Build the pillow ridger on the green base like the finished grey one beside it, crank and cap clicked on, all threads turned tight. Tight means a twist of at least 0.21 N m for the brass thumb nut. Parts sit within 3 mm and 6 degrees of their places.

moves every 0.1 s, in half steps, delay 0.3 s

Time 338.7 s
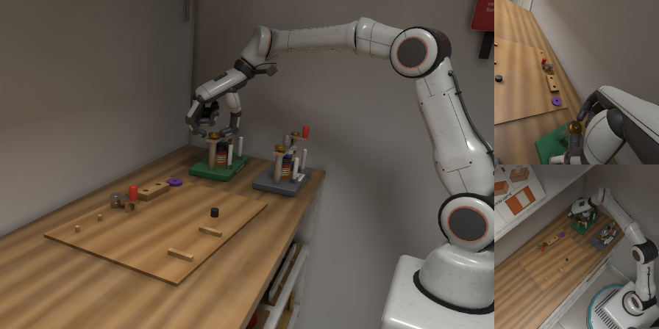C519 R478581530500600503406501467018t524539654i524594657m509562605r486557592l469555584e587511476

R503498500
hold
hold
R500500500
R501502501t500501500i500499500
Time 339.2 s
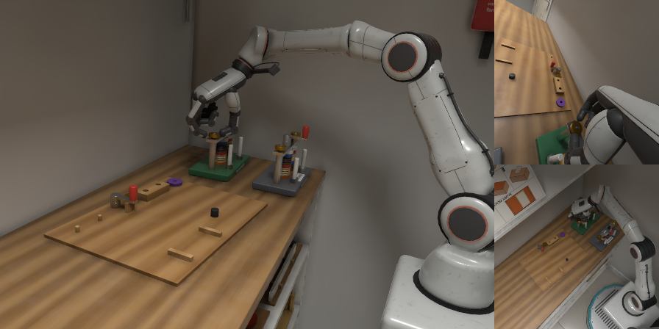C519 R478581530500600501409500458018t524539654i524595657m509562605r486557594l470555585e585513479

Rt501505500i501495500
hold
Ri500500499
Rt500500499i500496498m500500499r500500499l500500499
R501500499500502500500t501507497i502490496m500500496r500501496l500501497
R501498499t501514494i503483492m500499495r500500496l501500496
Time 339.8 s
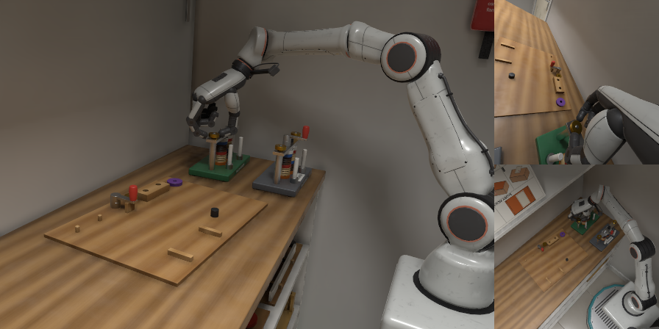C519 R478581530500600501409500459014t524542655i524593657m509562605r486557594l470555585e584514479

R503498500500504500500t502519492i504480490m500500495r500500496l501501496
R504498499500510500500m500500495r500500496l501501496
R503496497500516500500t501518493i504479490m500500496r500500496l501501496
R503496495501522499500m500500496r500501496l500501497
R503496495501526499500m500500496r500501496l500500497
R503496495503526500500t502517493m500500496r499501496l500501497
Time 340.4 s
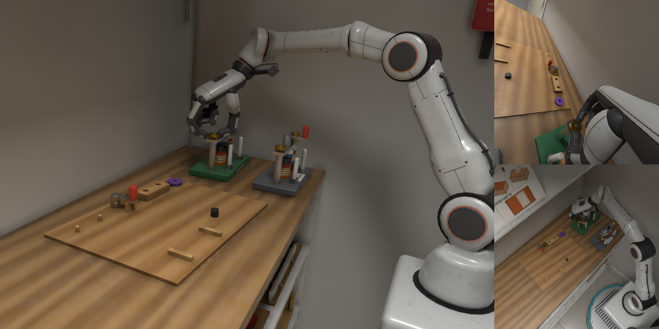C519 R478581531499600501407500463011t525544653i524591656m509562599r486557588l470557580e585513479

R500496494501526501500t503518493i503482492m500500496r499501496l500501497
R500496494500528500500
R502496496500528500500t505519492m500501497r500502498l500501498
R502498496501526501500
R500498494503522500500m500502498r500502499
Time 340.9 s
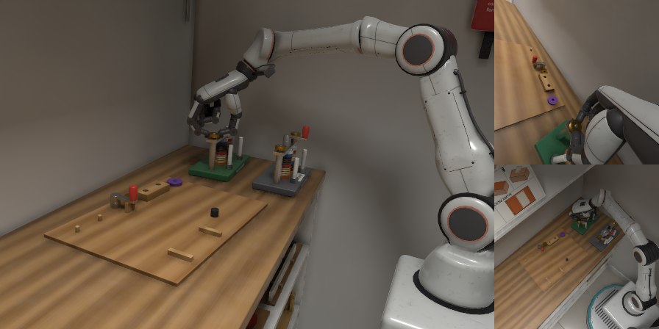C519 R479581531500600501401500489008t521545654i525587655m509562592r486558581l469558574e591508472

R500498494503518500500
R500498494501512501500
Rt509519491i503484492r499501499
hold
hold
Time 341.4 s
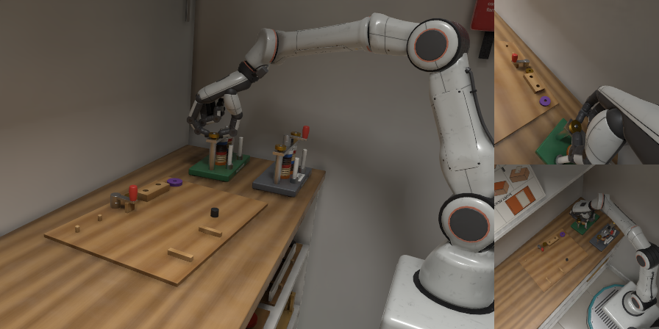C519 R479581531500600501400500509008t519545654i525587655m509564589r486560580l469559573e594506469

Rt509517492i503485493
Rt503508497i501493497
Rt499500500i500499500
Rt499499500i500501500
R500498494t501499500i500501500
Rt501499500i500502500
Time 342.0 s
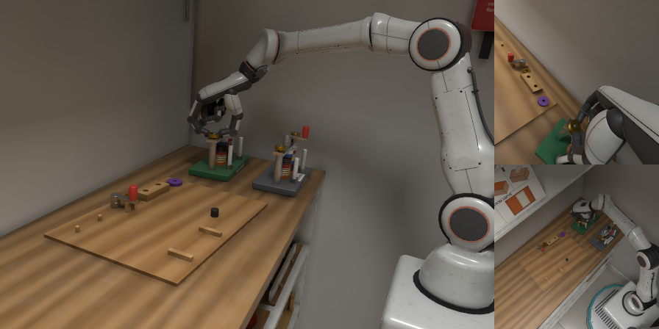C519 R479581531499600501400499510009t520545654i525587656m509564589r485561579l469559572e594506468

Rt501497500i499503500
Rt504495500i499505500m500498507r500498506l501497504
Rt506496500m500497510r500498505l501496505
Rm500498511r500497510l500499506
Rt502500501m500500509l501499504
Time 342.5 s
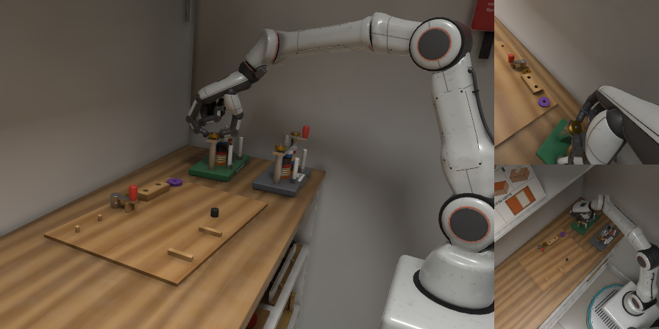C519 R479581530499600501400499510016t519540654i524592656m509563590r485560581l469558573e594506468

Rm500501506r500501505
Rm500501504r500500503l501500502
Rr500500503l500501504
Rl501500502
Rl501500502
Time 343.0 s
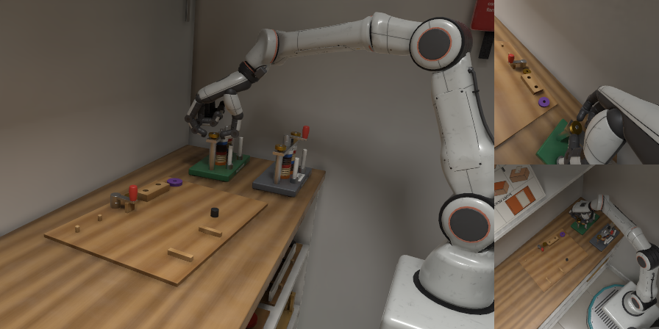C519 R479581530499600502401499510018t524538655i524594656m509562604r486558591l470555580e594506468

Rt500499500i500501501l501499502
R501486499
R500470497i500501500
R489466478500504500500
R470472451500506500500
R453488429501510499500
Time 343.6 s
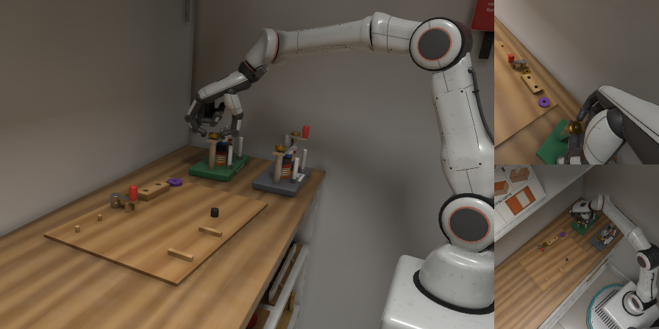C519 R479580530500600502401499510019t524538655i524595657m509562605r486557593l470555584e594506468

R445502417500516500500
R442514410500518500500
R443522412500520500500
R441532413499522501500
R443536414500522503500
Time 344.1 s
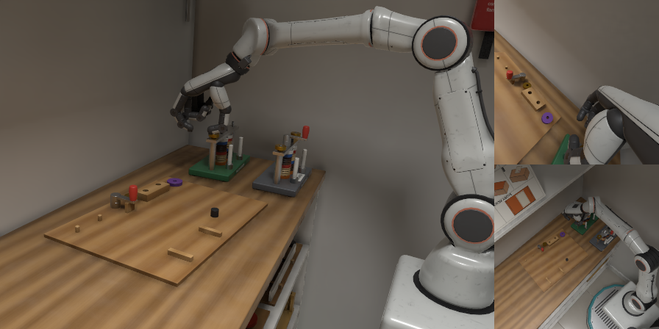C519 R468576514500600501402500520020t524537655i524595656m509562605r486557593l470555585e591505462

R446538415500522503500
R447540416500522503500
R448546423499520501500
R449550425499516501500
R460546440501512501500
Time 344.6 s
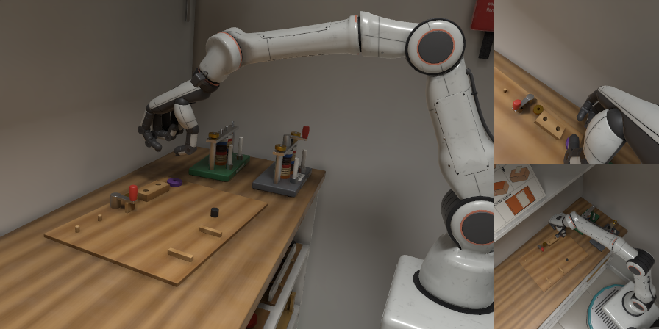C519 R451586490501600501408500540020t524537655i524595656m509562605r486557593l470555585e582508455

R473538454501508501500
R485526474
R495516488
R500508497499500501500
hold
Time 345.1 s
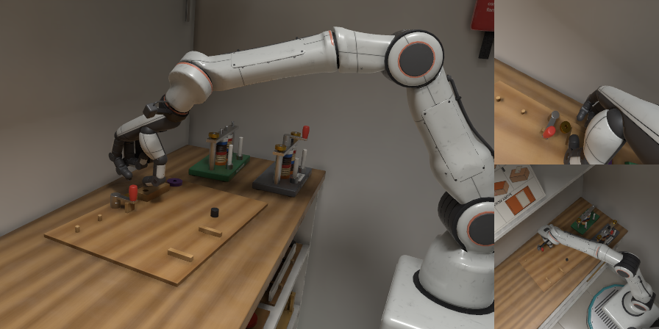C519 R440598474501600501414500551020t524537655i524595656m509562605r486557593l470555585e572513451

hold
hold
hold
hold
hold
hold
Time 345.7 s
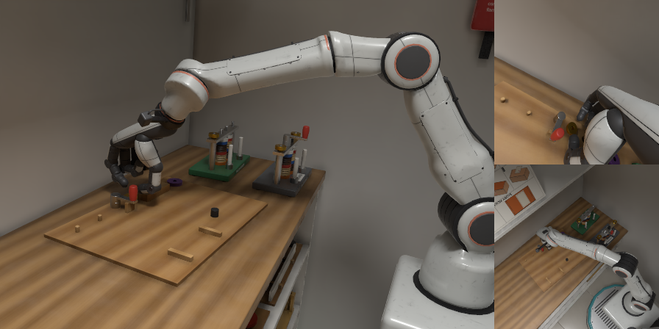C519 R439600472500600500414500551020t524537655i524595656m509562605r486557593l470555585e571514451

R497506505
R492514509
R494524508
R500524503
R503522500
R503514500
R503506500
hold
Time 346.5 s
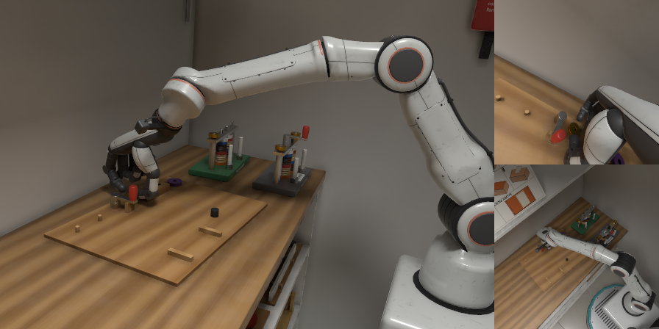C519 R438606473501600500414500551020t524537655i524595656m509562605r486557593l470555585e569516452

hold
Rt500506500i500495501
hold
Ri500495500
Ri501494500
Rt500497499i500498499
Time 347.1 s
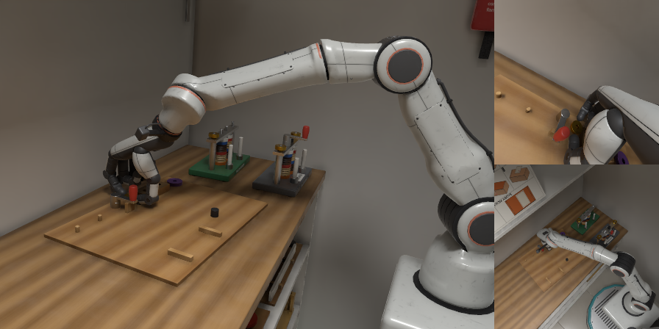C519 R438608473500600500414500551018t524539655i524595656m509562605r486557593l470555585e569516451

Rt501500498i501497498m500500498r500500498l500501498
Rt501505497i501495497m500499495r500500496l501500496
Rt501507498i501495498r500500496l501501496
R501486501t501508498i501493498m500500495r500500496l501501496
R501468501m500500495r500500496l501501496
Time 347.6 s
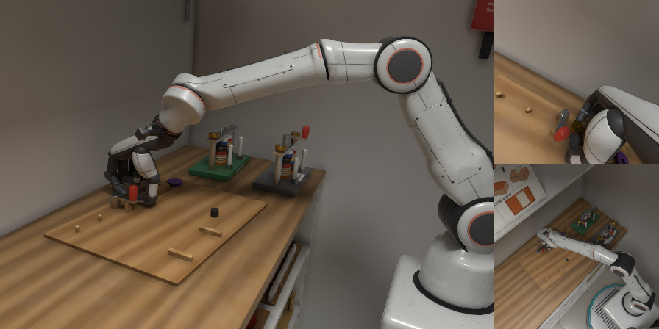C519 R438608473500600500414500551014t524541654i525589656m509562605r486557593l470555584e569516451

R503450503r500501496
R507444505m500500496r500501496l500501497
R514442522m500500496r500501496l500501497
R527442548
R541448570m500501496r500501496l500501497
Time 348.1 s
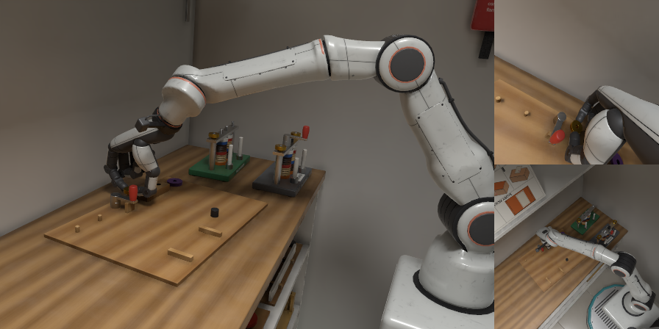C519 R438602473500600500414500551010t525543654i525588656m509561596r486557586l470557578e570515451

R549452582497498500500
R550458587
R552460595500498500500m500502498r499502499l500501499
R553466592501496499500
R554466594
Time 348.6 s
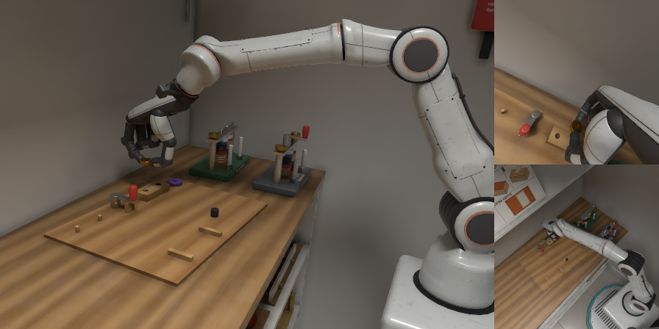C519 R447587490500600500414500550011t525543654i525588656m509563590r486559580l469559573e580509457

R553470592500498500500
R554472594500498500500
R553476592500498500500
R554478597501498499500
R555480598501498499500
